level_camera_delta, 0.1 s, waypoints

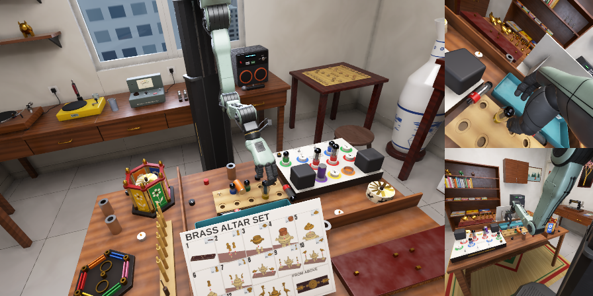R 109 668 748, 0 100 0, 33 0 -94, 55, tips 19 19 149, 31 93 150, 8 93 150, -13 48 79. Base. Camera 818, -6 56 82, 99 10 0

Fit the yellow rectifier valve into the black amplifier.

R500508501500500499495t500503500i500496500m500495500r500500499 B500500500
